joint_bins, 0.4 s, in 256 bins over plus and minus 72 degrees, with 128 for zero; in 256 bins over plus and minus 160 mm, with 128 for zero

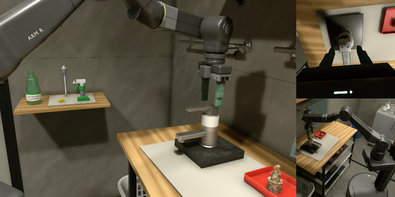R joints 21 66 33 0 81 16, 711 -321 199, 1 1 -100, -61 -79 -1, 60. Torso joints 488. Camera -60 -506 410, 85 46 -26, 48 -88 1

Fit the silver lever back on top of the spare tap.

127 109 155 128 120 129 231 128
